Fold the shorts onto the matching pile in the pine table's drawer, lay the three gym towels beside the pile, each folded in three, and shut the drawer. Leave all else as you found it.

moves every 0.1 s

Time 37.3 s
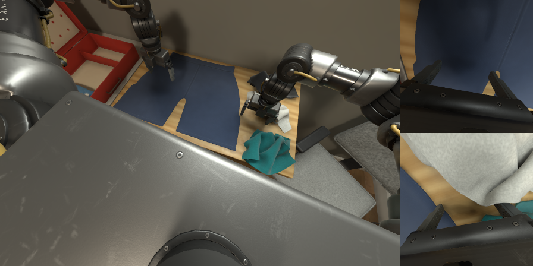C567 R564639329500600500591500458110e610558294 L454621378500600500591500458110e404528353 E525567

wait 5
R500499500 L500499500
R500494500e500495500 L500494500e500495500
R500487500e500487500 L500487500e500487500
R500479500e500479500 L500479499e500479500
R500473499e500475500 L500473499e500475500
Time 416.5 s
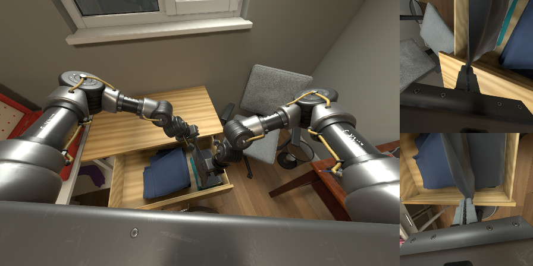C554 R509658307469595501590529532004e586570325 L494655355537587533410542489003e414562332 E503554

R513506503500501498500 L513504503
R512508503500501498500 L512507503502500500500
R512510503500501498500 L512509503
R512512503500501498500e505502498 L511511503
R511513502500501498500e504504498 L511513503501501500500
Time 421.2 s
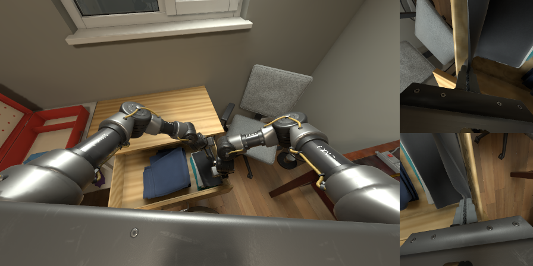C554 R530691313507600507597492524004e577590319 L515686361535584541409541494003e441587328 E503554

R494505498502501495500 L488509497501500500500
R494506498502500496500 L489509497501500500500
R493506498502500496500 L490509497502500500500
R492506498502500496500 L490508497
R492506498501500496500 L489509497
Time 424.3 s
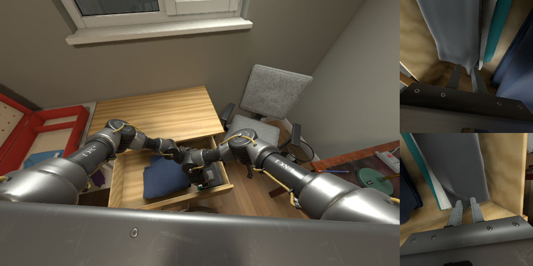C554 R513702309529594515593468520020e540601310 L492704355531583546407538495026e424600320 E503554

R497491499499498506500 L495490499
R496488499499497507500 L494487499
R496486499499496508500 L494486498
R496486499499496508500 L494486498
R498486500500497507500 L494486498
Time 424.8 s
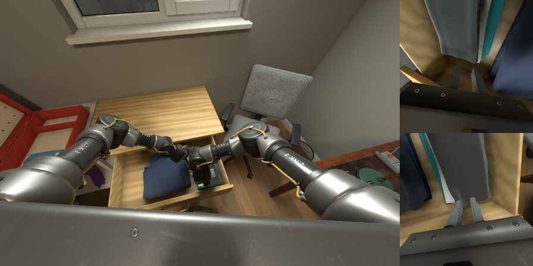C554 R511695309515598515595481526020e549597315 L488697354531583546407537495026e419596322 E503554

R498486501500497507500e517488510 L495485498
R498486502500496507500 L495485497
R499485503500496507500 L494486497
R498485503501496508500 L496486497
R499485504501496507500 L496485498
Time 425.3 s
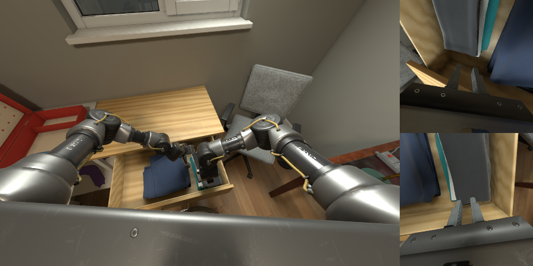C554 R510687310501599517594493533020e559592319 L486689352531583546407538495026e413591323 E503554

R500488503500497506500 L497488497
R500491503500498504500 L497492498e497492503
R500496501500499502500 L498496499
hold
R500500500
hold
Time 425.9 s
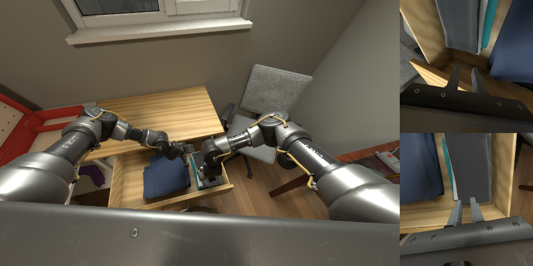C554 R510684311496599517594498535020e564589320 L485686352531583546407538495026e411588324 E503554

hold
R502496502500499501500 L497496494499497499500
R504492504501499502503 L494491487498493497500
R506487506502498502500 L491486478497490495500
R507484507502497503500 L489484472495487494503
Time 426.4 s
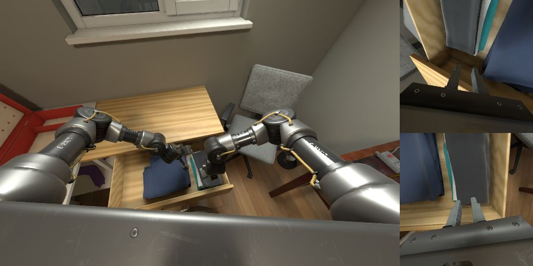C554 R512680313493598518593499537023e567587321 L482682345530583546411542483026e407588323 E503554

R508482507501497503500 L488483469495486493500
R508483507501497504500e519483505 L488484469495486493500
R509483508502497504500e519483504 L489486468495485492500
R510484507502497503500e521487502 L490489468495485492500
R509484506501497503503 L491491468495486493500
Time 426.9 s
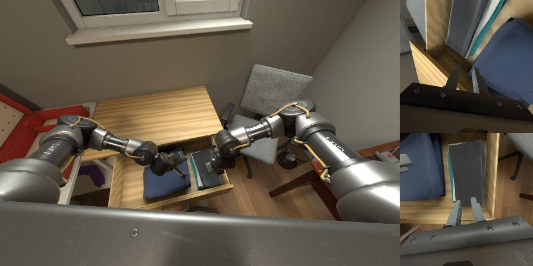C554 R516672316487597520591504542023e578580323 L477675330530584546423550460029e395590316 E503554

R509484506501497503500 L492493467495486493500e487509488
R510485506502497503500 L492497466495486493500
R509486505 L494500467496487494500
R508489505501498501500 L496500472498490495500e487521478
R506491503 L497500478499493496500e489522476
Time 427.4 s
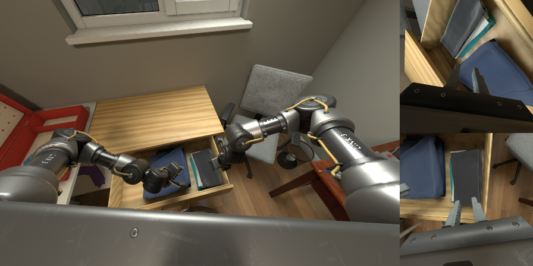C554 R520665319482596522589506546026e587574323 L474673314529584547441554440029e389598308 E503554

R506493502501499500500 L497500482499494497500e491523475
R506493503 L499499484499495497503e497526474
R506494503501499500500 L500500484499495497500e505532472
R505494502 L499501485500495497500e512538468
R505494502500499500500 L498501485500495497500e516542461
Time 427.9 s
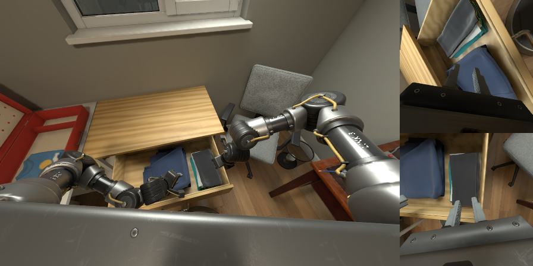C554 R523661320481596523588506548026e591571323 L473673303529583547451555433032e388612294 E503554

R505494502500499500500 L498502484500495498500e514543451
R505494502501499500503 L497503484500494498500e509541437
R506493502 L497503481500493497500e506539419
R508492503501499500500 L496503477500492497500e506533410
R508490503501498501500 L496503473500491497500e509524413
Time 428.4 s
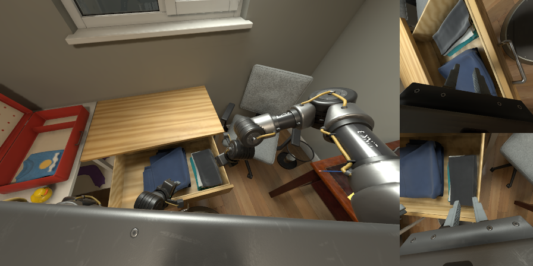C554 R527658322481595524587505549029e595568323 L471674292527583548462555426032e393631261 E503554

R510489503 L496503469500489496500e509514422
R511489504501498500500 L497503466499488495500e507506430
R511489505501498500500 L497503467499487494500e504499436
R510489504501498500500 L496504469499487494503e502494442
R509490503501498500500 L496504473499488494500e500492452
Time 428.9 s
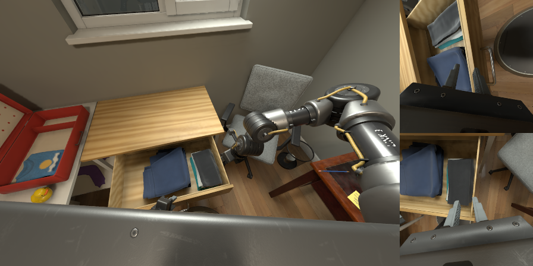C554 R532652324479595525585505553029e602563321 L469676276525582551484555418032e395634226 E503554

R508491502501498500500 L497505477498488494500e499491462
R507493502 L497509482499489494500e495489472
R507493503 L496515485501490495500e492489480
R506494503 L496523487501491495500e490492491
R505494502 L496530488501491495500e491495500
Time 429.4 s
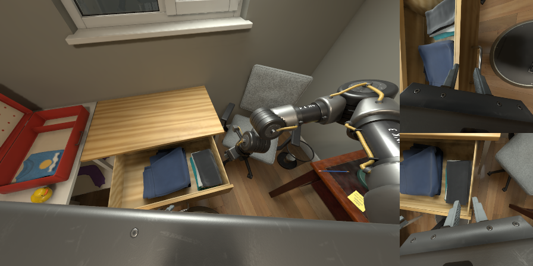C554 R535648325479594525584505554029e606560319 L467682268523580555503556417035e393629212 E503554

R505495501 L496537489501491495500
R505496501 L496540492501492495500
R504497500 L497536495501493496500
R502497500 L498527497501495497500
L499515498500497498500
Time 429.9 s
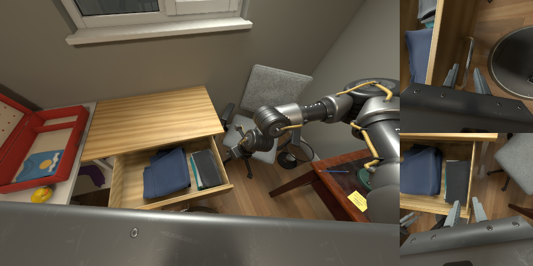C554 R537646325479595525584505554029e609558318 L466701264521577560519557420035e393629214 E503554

hold
hold
hold
L501503502
L502507505
L503511508
